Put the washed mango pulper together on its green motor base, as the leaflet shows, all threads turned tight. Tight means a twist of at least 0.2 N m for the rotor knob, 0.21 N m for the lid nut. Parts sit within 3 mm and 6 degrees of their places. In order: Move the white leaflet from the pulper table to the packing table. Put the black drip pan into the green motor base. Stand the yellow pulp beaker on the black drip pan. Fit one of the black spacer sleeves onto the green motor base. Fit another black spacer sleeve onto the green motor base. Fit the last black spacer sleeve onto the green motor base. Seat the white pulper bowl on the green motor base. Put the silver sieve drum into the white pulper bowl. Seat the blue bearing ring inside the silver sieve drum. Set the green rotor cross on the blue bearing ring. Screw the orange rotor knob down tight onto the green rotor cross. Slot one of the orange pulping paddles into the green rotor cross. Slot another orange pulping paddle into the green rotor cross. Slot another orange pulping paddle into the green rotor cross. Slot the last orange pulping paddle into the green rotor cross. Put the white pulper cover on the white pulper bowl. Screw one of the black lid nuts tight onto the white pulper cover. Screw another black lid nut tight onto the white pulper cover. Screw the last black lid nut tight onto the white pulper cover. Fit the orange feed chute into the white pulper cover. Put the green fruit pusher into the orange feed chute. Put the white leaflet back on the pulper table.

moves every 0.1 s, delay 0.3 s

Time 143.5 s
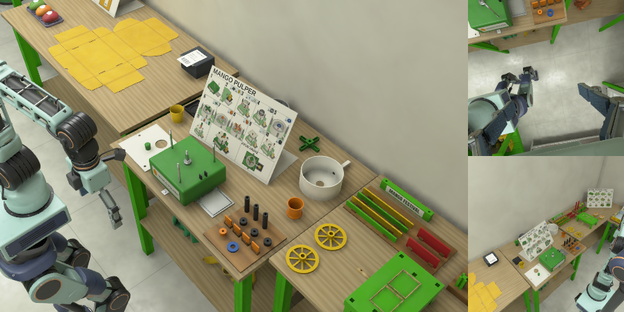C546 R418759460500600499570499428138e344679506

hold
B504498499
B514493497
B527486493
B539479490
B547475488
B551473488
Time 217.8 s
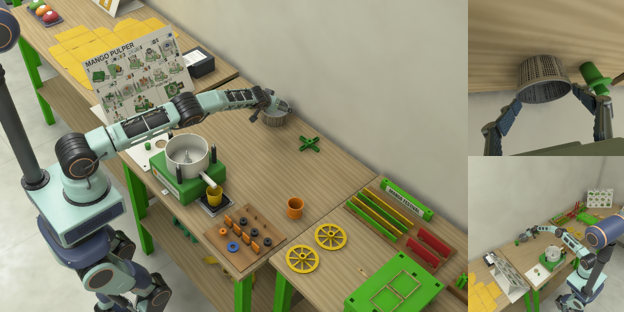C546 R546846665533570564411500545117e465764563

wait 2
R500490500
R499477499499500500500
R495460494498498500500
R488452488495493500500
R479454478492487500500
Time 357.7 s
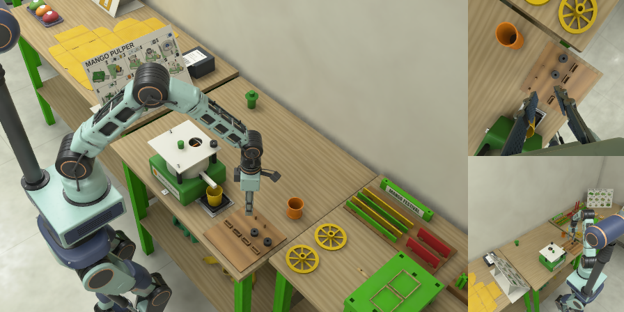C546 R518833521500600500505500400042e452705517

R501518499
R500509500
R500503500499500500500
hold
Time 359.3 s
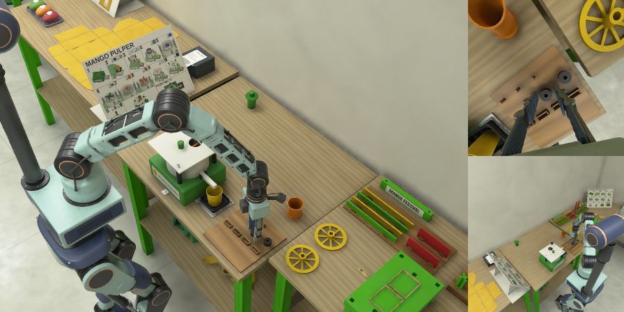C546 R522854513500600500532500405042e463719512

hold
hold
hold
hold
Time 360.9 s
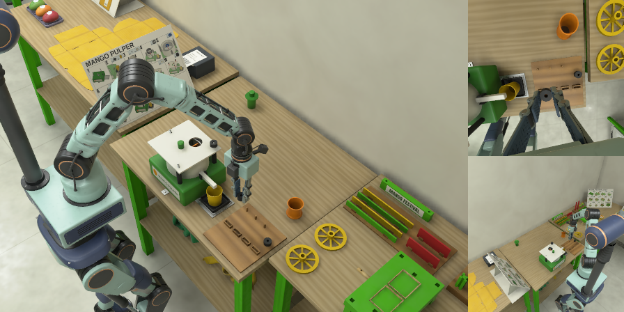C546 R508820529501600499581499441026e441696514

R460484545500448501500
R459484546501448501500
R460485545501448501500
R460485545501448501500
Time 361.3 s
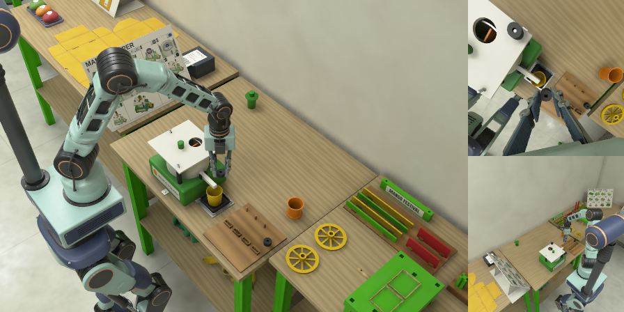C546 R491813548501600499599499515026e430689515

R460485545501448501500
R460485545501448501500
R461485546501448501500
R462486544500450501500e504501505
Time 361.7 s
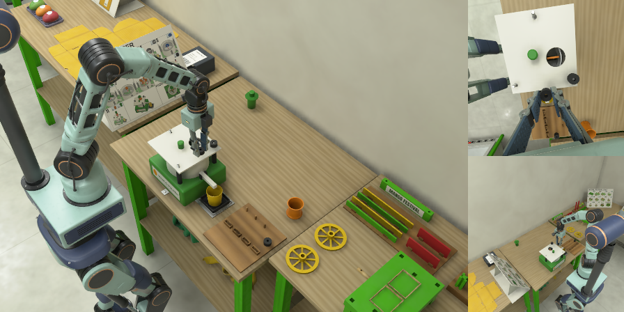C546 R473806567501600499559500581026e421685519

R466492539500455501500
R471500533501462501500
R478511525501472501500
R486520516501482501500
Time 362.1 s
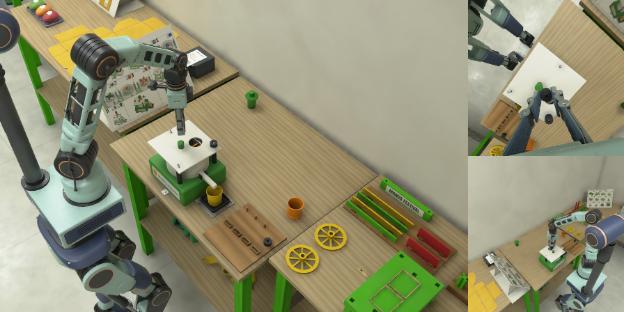C546 R455800587501600499485501599026e418684522

R494521508501491501500
R498516502
R500509500
hold
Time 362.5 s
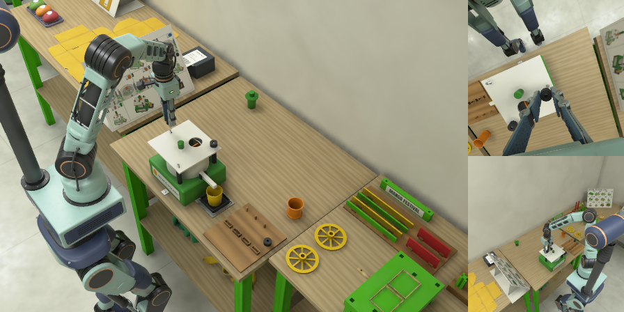C546 R445804598500600500444500583026e426687526

hold
hold
R500503500500500499500
R499507499
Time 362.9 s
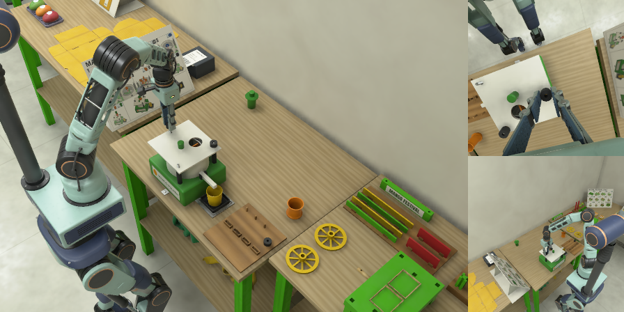C546 R445808598500600501442500581026e429689527

R499508499
R500508500
R500508500501500500500
R500508500
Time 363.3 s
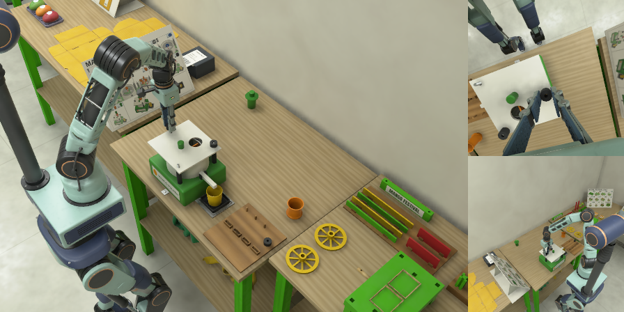C546 R444810598501600500442500581026e429689528

hold
hold
R500501500500525500500
R500502500500549500500
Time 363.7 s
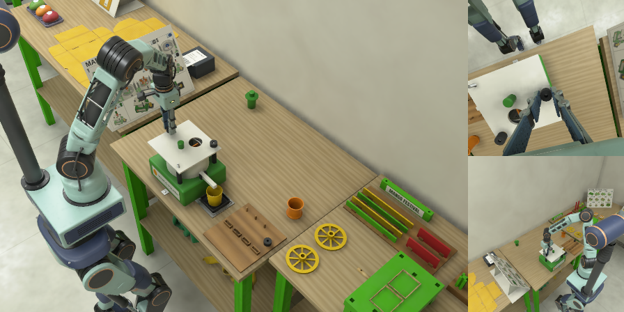C546 R444813598501600501442499581026e431690529

R500502500500559500500
R501502500500559500500
R501502499500559501500
R501502499501559501500
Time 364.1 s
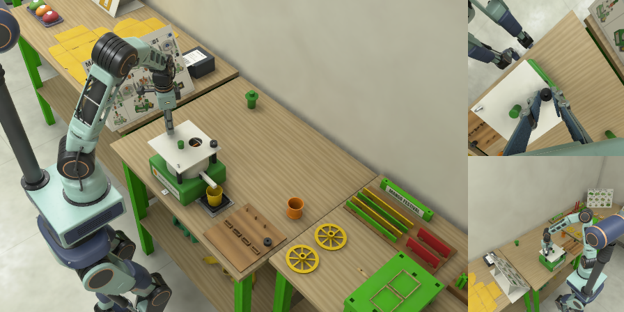C546 R444813598501600501485499599026e427689531

R500502499500559500500
R500502499500560500500
R500502499500559500500
R500502499500559500500
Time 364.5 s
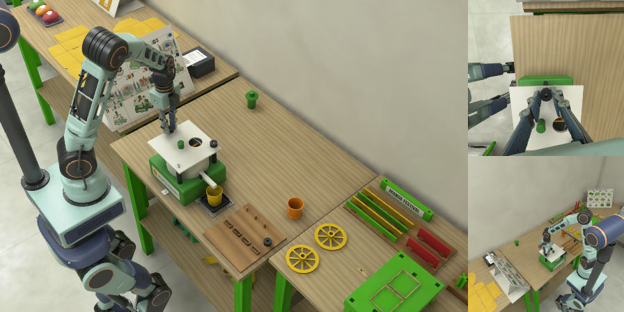C546 R444813598501600501566499575026e421687534

R500502499500559501500
R500502499500560501500
R500502499501560500500
R500502499501559501500
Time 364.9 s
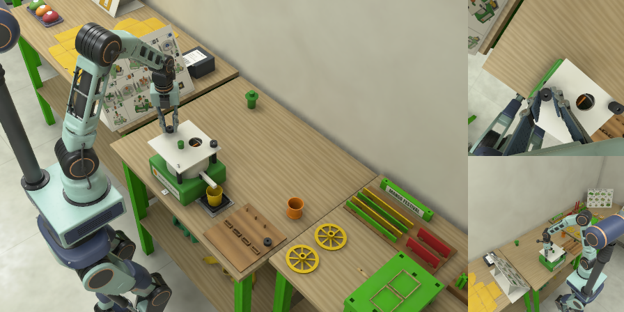C546 R445813598501600501600499497026e416686538

R500502499501559501500
R500502499500559501500
R500502499501560501500
R500502499501560501500
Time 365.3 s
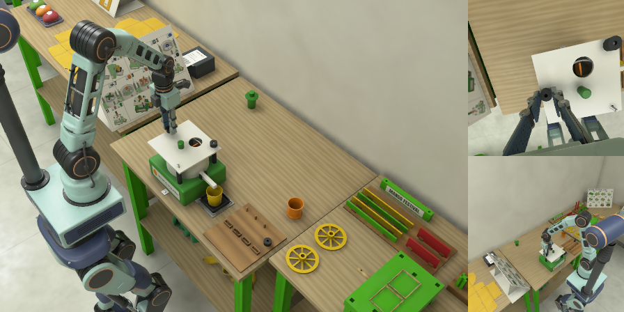C546 R445813598501600501561500420026e412685540

R500501499501560501500e497500503
R500501499501559501500
R500501500501560501500
R500501500501560500500
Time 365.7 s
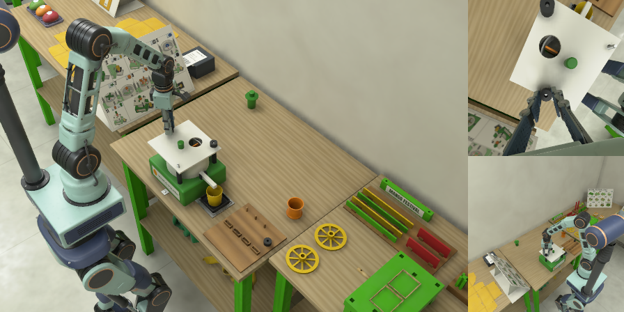C546 R445813598501600501477501403026e409685542

R500501500501559500500
R500501500501559500500
R500501500501559500500
R500501500501555500500
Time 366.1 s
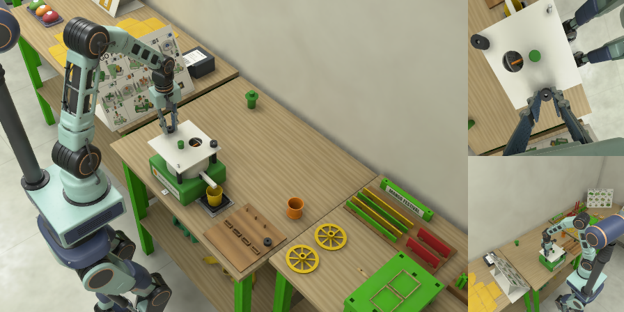C546 R445814598501600501410501457026e407685544

R501501500500535500500
R501501500500514500510
R501501500500503500509
R500501500
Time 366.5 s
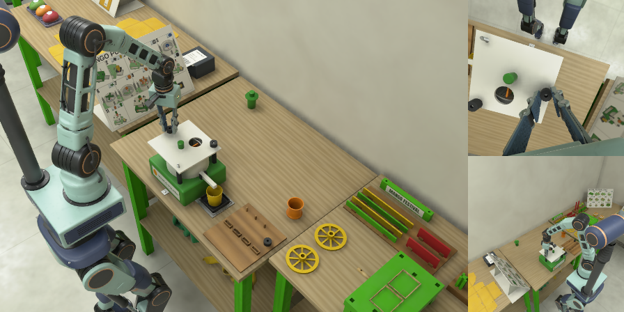C546 R444814598501600501407501536026e404685546

hold
R500500500500495500500
R500500500500475500500
R500500500500454500500
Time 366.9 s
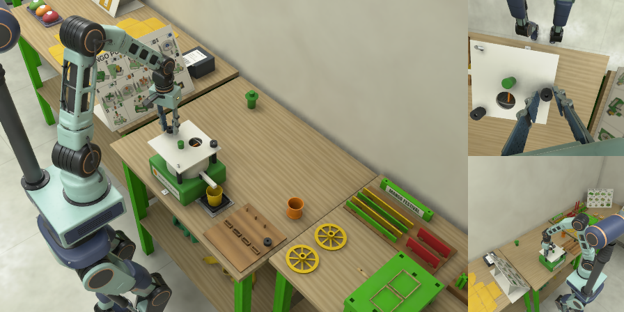C546 R445814598501600501409500542035e404685546

R500500500500443499500
R500500500500442499500
R500500500500442500500
R500500500499441500500
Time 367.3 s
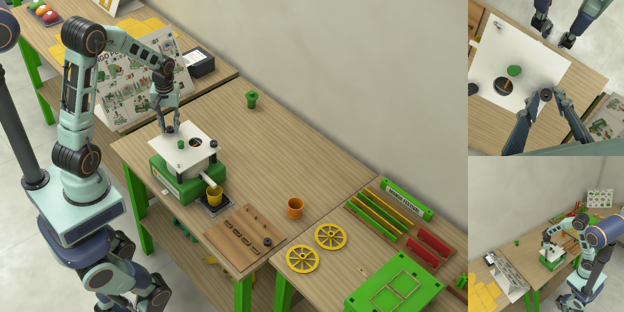C546 R445814598501600501400501496035e405685546

R500500500499441500500
R500500500500441500500
R500499500500441500500
R500499500500441500500e509501493
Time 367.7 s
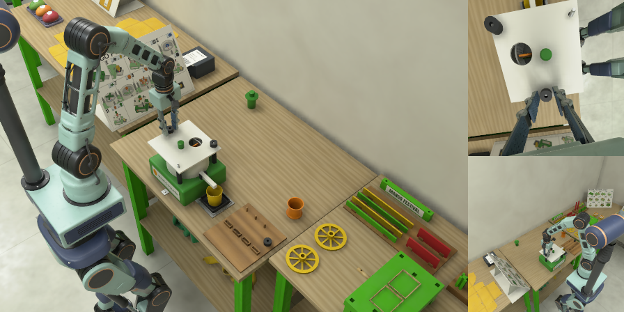C546 R445814598501600501440502420035e408685544

R500500500500442500500
R501500500500442500500
R500500500500442499500
R499500500500441499500
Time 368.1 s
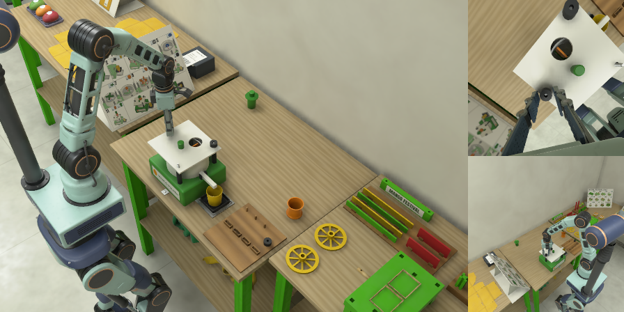C546 R445814598501600501524501403035e411685541

R500500500499441500500
R500500500499441500500
R500501500500441500500
R500500499500442499500
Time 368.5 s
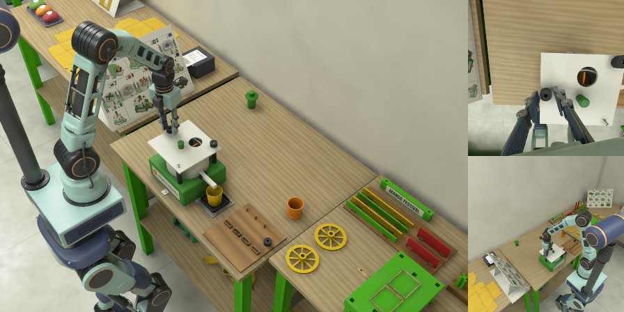C546 R444814598501600502590500456035e414685539

R500500500500441499500e512502492
R500500500500441500500
R500500500499441500500
R500500500500442499500
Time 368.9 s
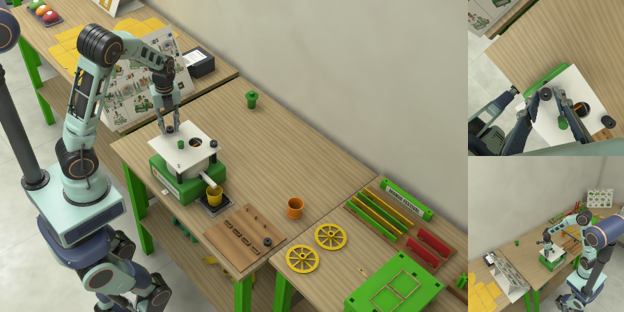C546 R445814598501600501591498541035e417686537

R500500501500442500500
R500500500500442500500
R500500500500441499500
R500500499500445499500
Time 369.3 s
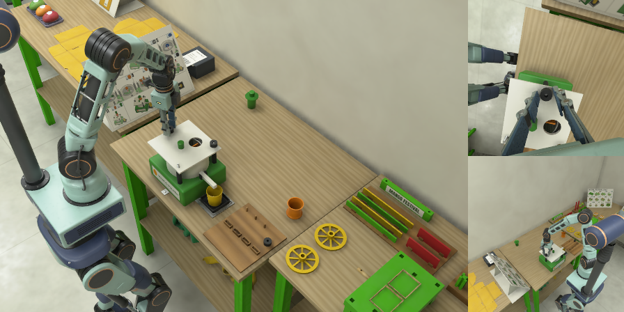C546 R445814598501600501526499597035e423687533

R500500500500465500500
R500500500500486500465
R500500500500497500500
hold
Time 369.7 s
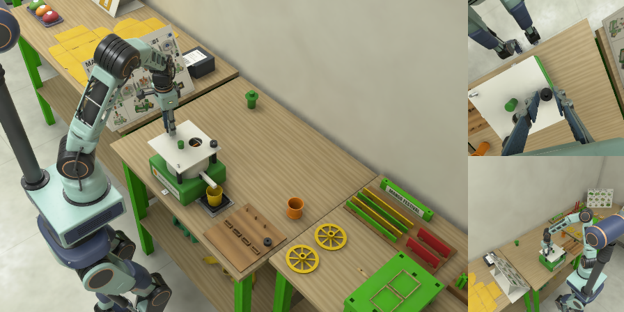C546 R445814598501600501447499585035e429689530

hold
hold
hold
hold
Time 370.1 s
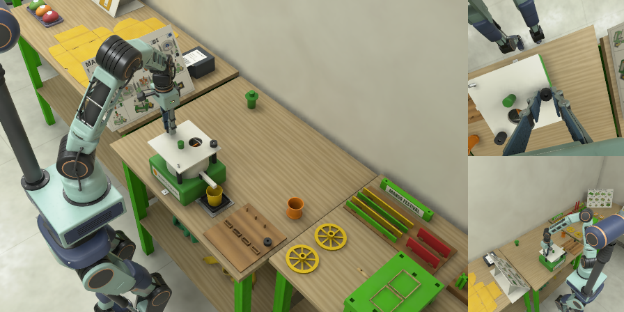C546 R445814598501600501442500581027e430690529

hold
R500500500500525500500
R500500500500549501500
R500500500500558501500
R500501500500559501500
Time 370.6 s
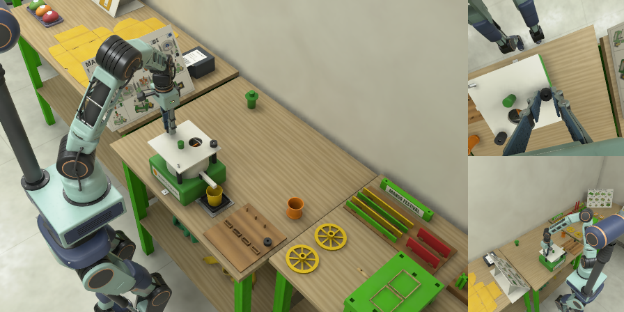C546 R445814598501600501445499584026e430690529

R500501499500559500500
R500501499500559500500
R500501499500559500500
R500501499500559500500
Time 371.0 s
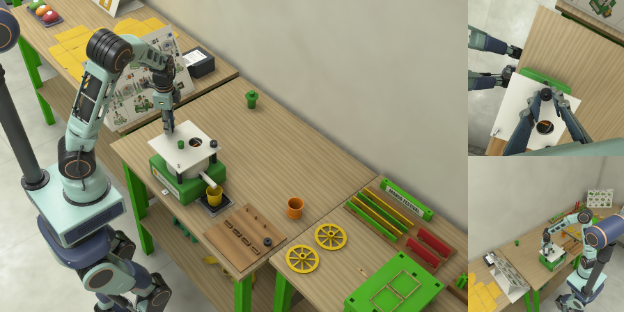C546 R445814598501600501529499596026e424687533

R500501499501558501500
R500501499501559501500
R500501499500559500500
R500501499500559500500
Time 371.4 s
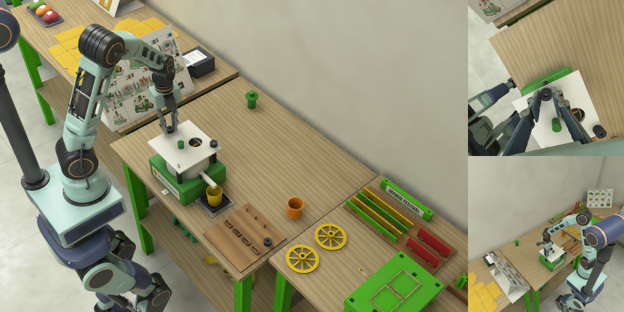C546 R445814598501600501592499539026e418686537

R500501499500559501500
R500500499500559501500
R500500499500559501500
R500500499500559501500
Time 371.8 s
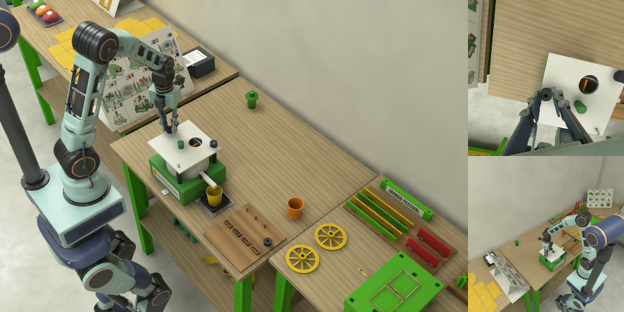C546 R445814598501600502588500453026e414685539

R500500499501558501500e497500502
R500500499501559501500
R500500499501559501500
R500500499501559500500
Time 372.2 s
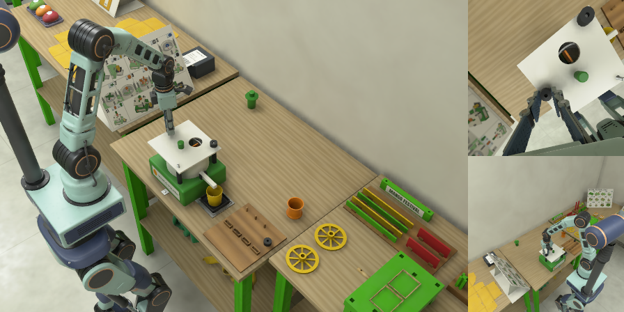C546 R445814598501600501520500402026e411685542

R500500499501559500500
R500500499501559500500
R500500500501558500500
R500500500500559500500
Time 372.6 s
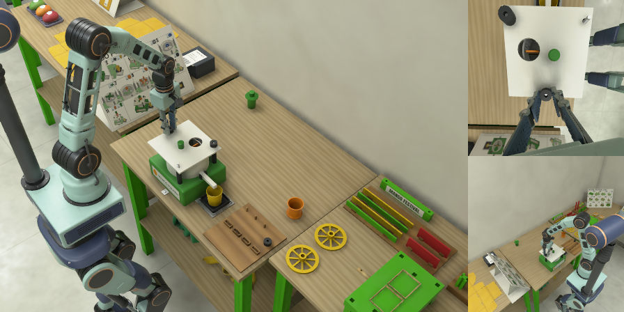C546 R445814598501600501437501422026e409685543

R500500500500559500500
R500500500500555500500
R501500500500535500500
R501500500500514500510
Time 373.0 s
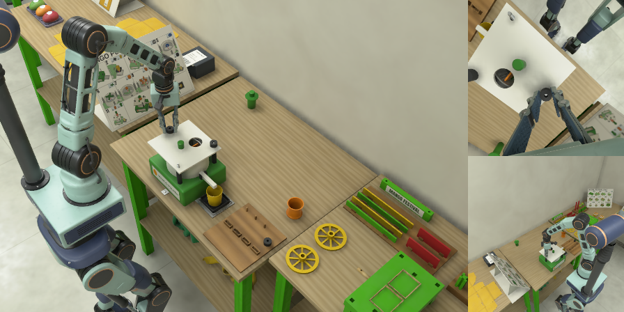C546 R444814598501600501400501500026e406685545

R501500500500503500509
hold
hold
R499500500500496500500
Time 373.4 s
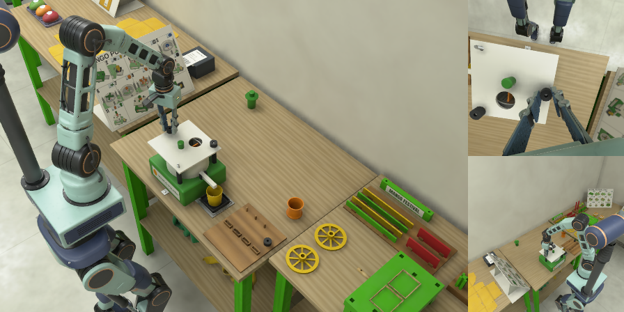C546 R445814598501600501409501542030e404685546

R499500500500475500500
R500500500500453500500
R500500500500444500500
R500500500500442499500
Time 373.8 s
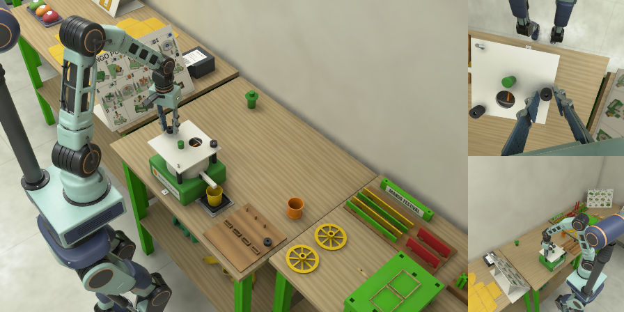C546 R445814598501600501406501535035e404685546

R500500500500441499500
R500500500500441500500
R500500500500442500500
R500500499499441500500
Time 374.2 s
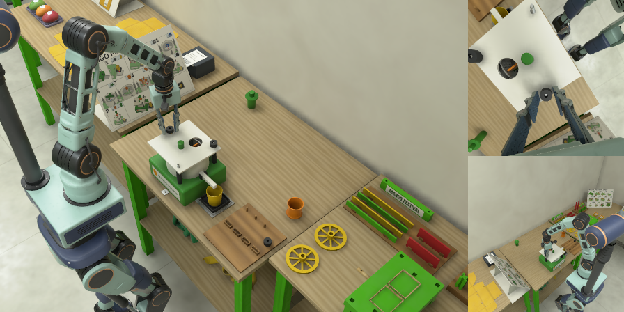C546 R445814598501600501411502454035e406685545

R500500499499441500500
R500501500500441500500e510501493
R500500501500441500500
R500500500500441499500
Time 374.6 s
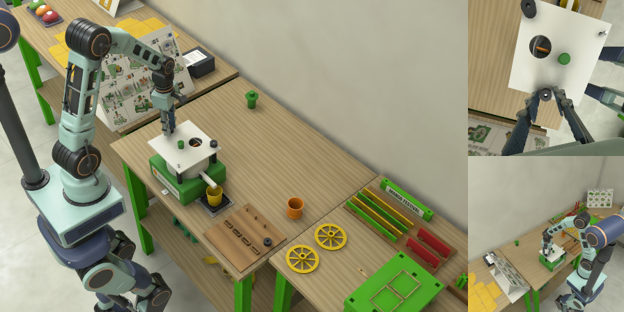C546 R445814598501600501479501402035e409685543

R500500500500441500500
R500500500499441500500
R500500500500441500500
R500500500500442500500
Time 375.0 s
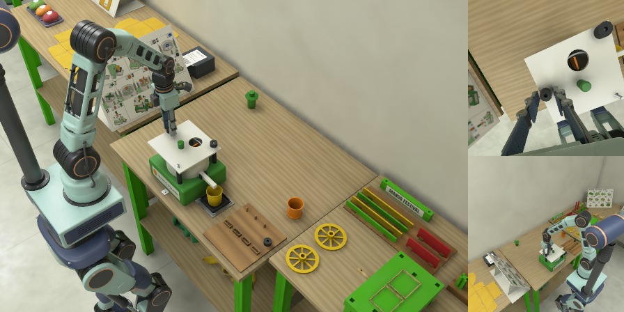C546 R444814598501600502562500422035e412685540

R500500500500442499500
R500500500500441499500
R500500500500441500500
R500500500499442500500
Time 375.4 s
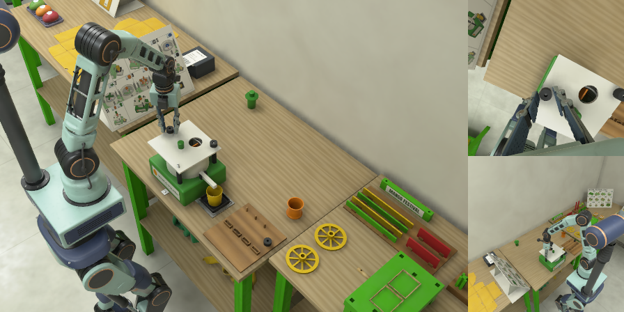C546 R445814598501600501600499499035e416686538

R500500500499441499500e514504492
R500500500500441499500
R500500500500441500500
R500501500500442500500
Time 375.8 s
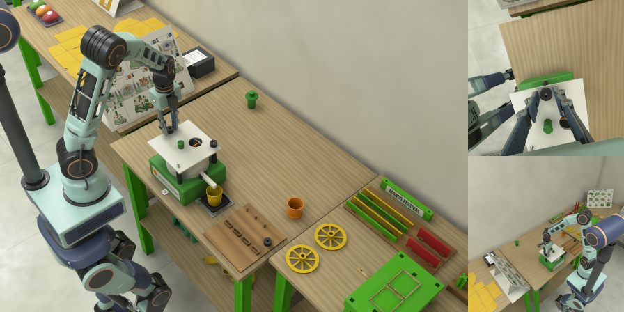C546 R445814598501600501565499576035e420686536

R500500500500441500500
R500500499500445500500
R500500500500465500500
R500500500500487500465
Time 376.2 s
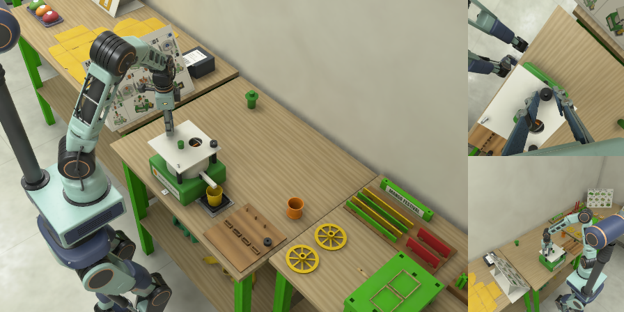C546 R445814598501600501481499598035e426688532

R500500501500497500500
hold
hold
hold
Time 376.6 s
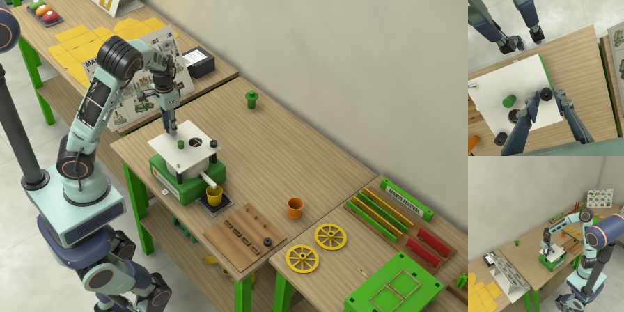C546 R445814598501600501442500581033e430690529

hold
hold
hold
R500501499500525500500
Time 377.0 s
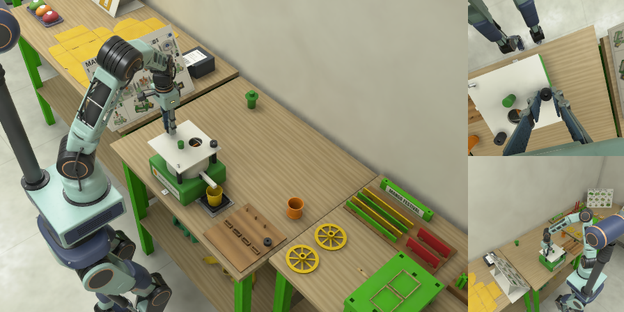C546 R445814598501600501442500581026e431690529

R500501499500550500500
R500501499500559500500
R500501499500559501500
R500501499500558501500
R500501499500559500500
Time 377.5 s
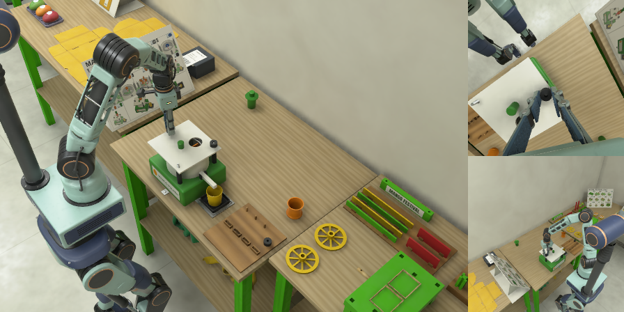C546 R445814598501600501474499597026e427689531

R500501500500559500500
R500501499500559500500
R500501499500558500500
R500501499501558500500
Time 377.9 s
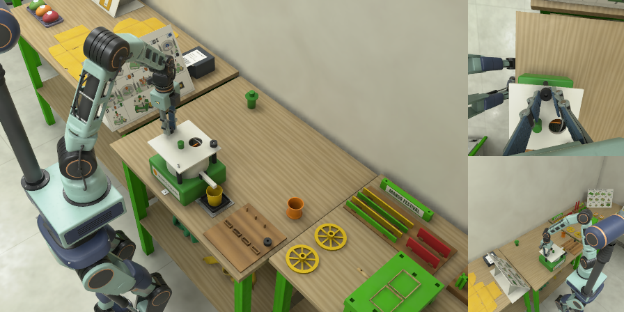C546 R445814598501600501558499581026e421687535

R500501499501559500500
R500501500500559501500
R500501500500559501500
R500501500500559501500
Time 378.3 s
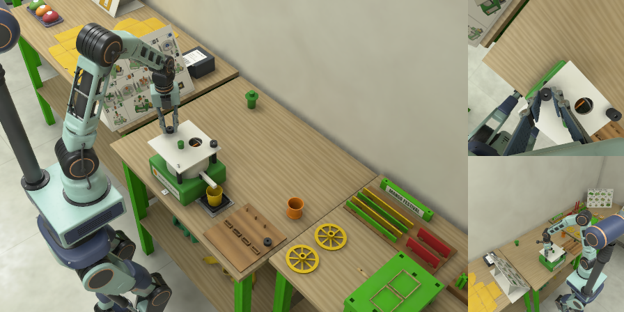C546 R445814598501600501600499507026e416686538

R500501499501559501500
R500501499501559501500
R500501499501559501500
R500501499501558501500
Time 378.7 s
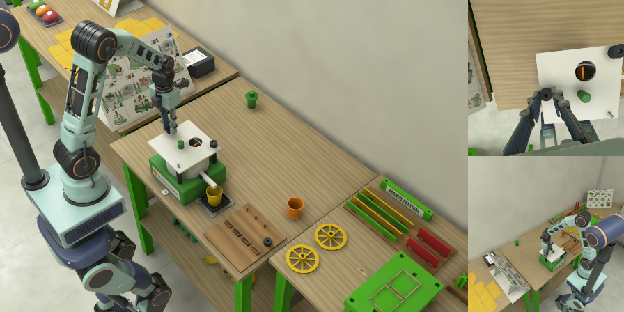C546 R444814598501600501569500427026e412685540

R500501499501558500500
R500501499501559500500
R501501499501559500500e497500502
R501501499501559500500
